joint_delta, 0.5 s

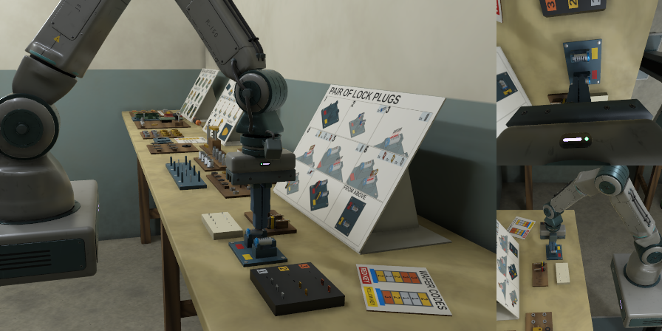R joints -3 28 -32 121 25 38 43, 449 -168 53, 0 1 -100, -100 -1 0, 0. Torso joints 503. Camera 205 -948 331, 27 94 -22, 96 -27 0

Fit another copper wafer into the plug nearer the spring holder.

R503505504499504496497500
